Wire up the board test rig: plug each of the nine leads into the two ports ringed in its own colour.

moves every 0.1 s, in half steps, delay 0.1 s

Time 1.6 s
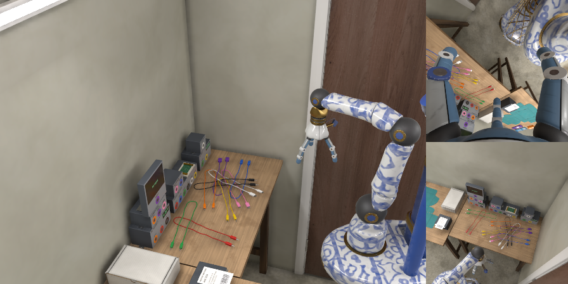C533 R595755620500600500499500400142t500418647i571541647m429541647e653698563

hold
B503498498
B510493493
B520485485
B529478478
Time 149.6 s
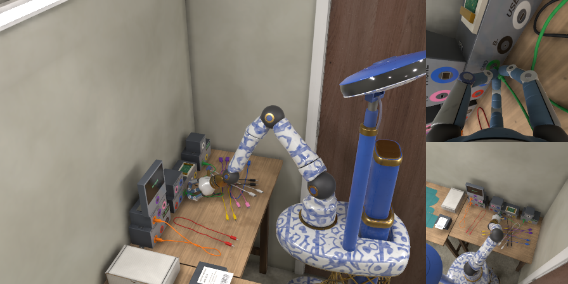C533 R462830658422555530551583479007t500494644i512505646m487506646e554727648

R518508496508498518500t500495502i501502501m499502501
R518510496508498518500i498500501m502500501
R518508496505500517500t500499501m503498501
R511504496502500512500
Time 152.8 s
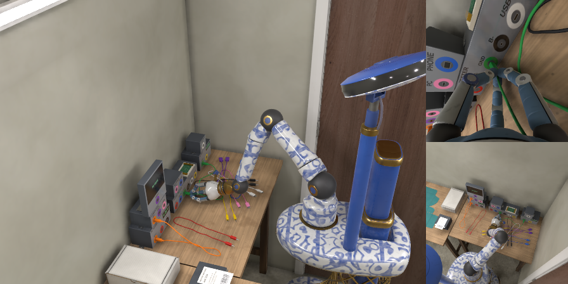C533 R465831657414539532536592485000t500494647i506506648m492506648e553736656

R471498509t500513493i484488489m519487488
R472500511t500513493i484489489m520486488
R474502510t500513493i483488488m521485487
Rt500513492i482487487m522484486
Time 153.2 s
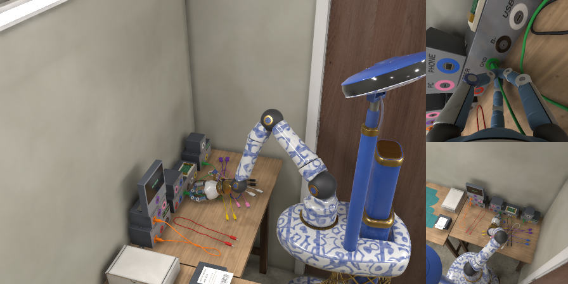C533 R464830657414540532537592484000t500497646i504506647m492508648e554735655

Rt500514492i481486486m523483485
hold
R482504508t500508495i488489490m516487490
R487504506t500496499i500497496m504494496
R490502503t500488500i509502499m495499498
R492500502t500487501i510503500m493500499
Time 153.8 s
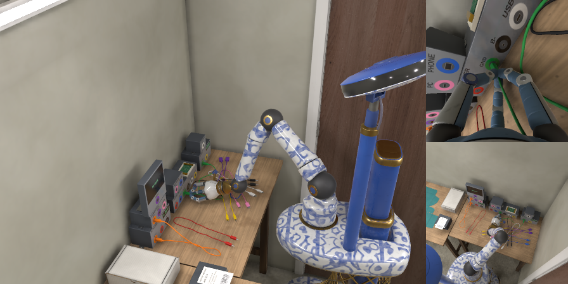C533 R464830657414540532536592484000t500495645i506505646m492508647e554735656

R497498503t500487502i510504501m492501501
R504496499t500495501i505502501m494501501
R511484496t500499500i501501500m498501500
R515474493502500499500t500499500i502501500m498501500
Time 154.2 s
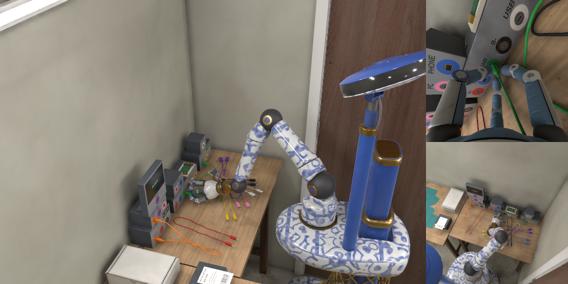C533 R464830658414539532536592485020t500482647i515509647m484508647e554735656

R522468489509494495500m499501500
R527468485517488486500
R531468480531478478500
R529470472539472471500
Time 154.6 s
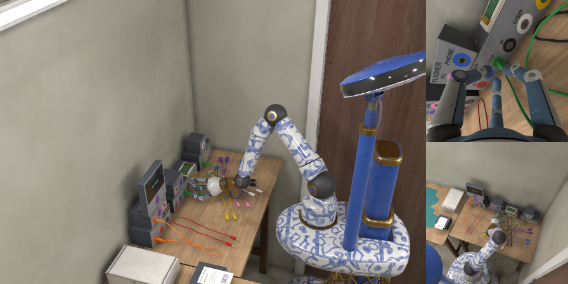C533 R469823655415542530543590495022t500481647i517509647m483509647e558727652

R527474466542468466500
R524476463541466464500
R523480461541466464500
R523480459539464465500
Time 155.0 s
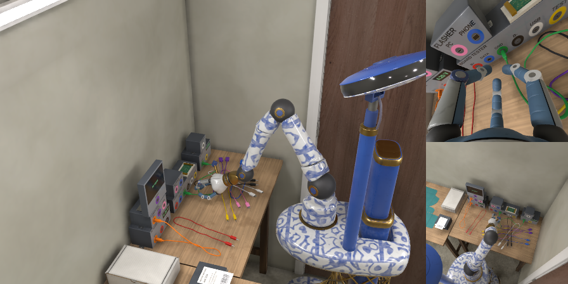C533 R474819648420554525560574532023t500481647i517510647m483509647e562714638

R522482457535462464500
R524482457532462463500
R523484455530458461500
R523484453525456461500
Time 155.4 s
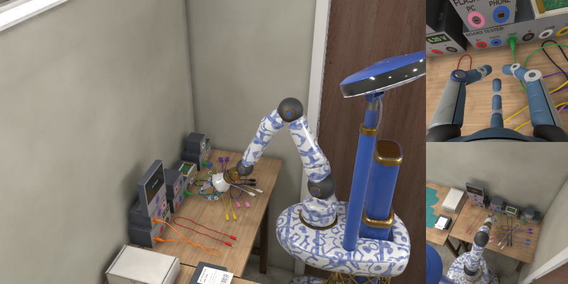C533 R479815639430568520562545564023t500481647i517510647m483509647e567706623

R522486455519454460500
R521488453515452462500
R523490455509450462500
R524492457505450463500
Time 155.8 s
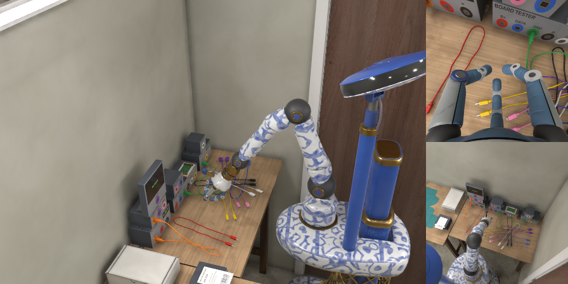C533 R485813629446584509545520587023t500481647i517510647m483509647e572702612

R525494459499448465500
R522494457494446466500
R520496458488446468500
R520500462486446469500
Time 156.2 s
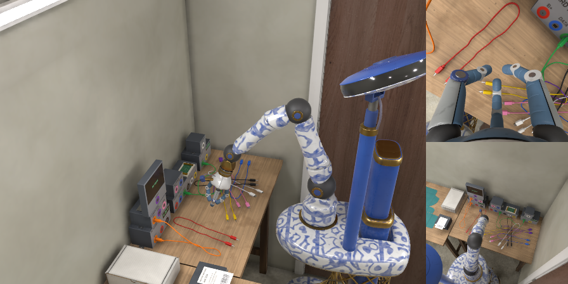C533 R490812619468594492514513598023t500481647i517510647m483509647e573702613

R518502465482446470500
R516502465478446471500
R515504468476446472500
R515508468475446474500
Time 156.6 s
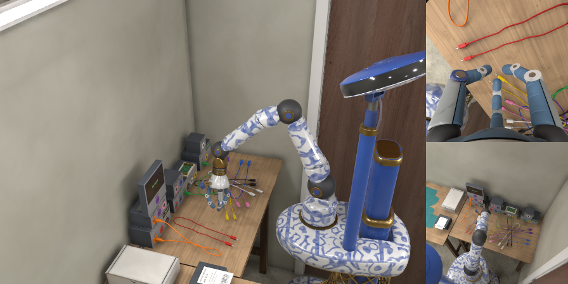C533 R495812611496596473479526594023t500481647i517510647m483509647e566706619

R516510470473448475500
R516512472471450476500e437556547
R516516472469450474500
R514520472468452472500
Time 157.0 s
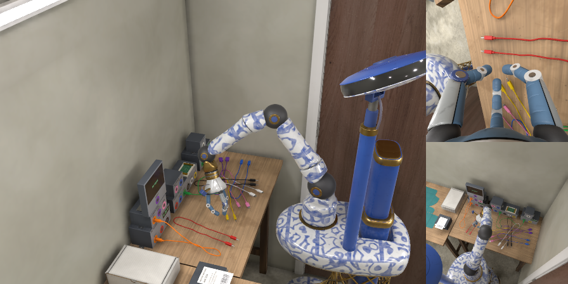C533 R499814604525587459454549574023t500481647i517510647m483509647e554715628

R513522475473458473500
R510524480476466478500
R510526484482474483500
R508526487485480486500
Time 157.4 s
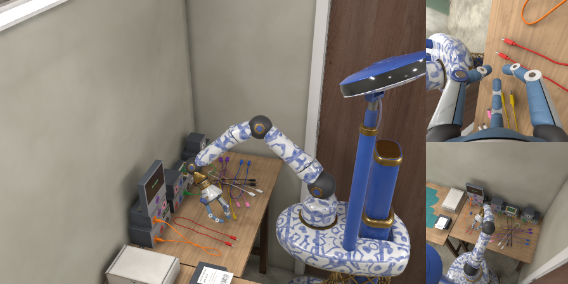C533 R502818600552572454446569548023t500481647i517510647m483509647e540730633

R508522491
R507518496497496497500
R505512496
hold
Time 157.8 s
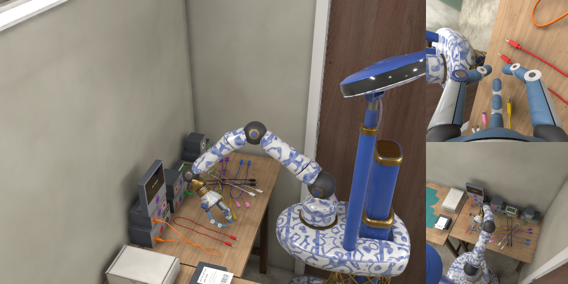C533 R504822598559567454447574540023t500481647i517510647m483509647e535737634

hold
hold
R506516486
R514532470
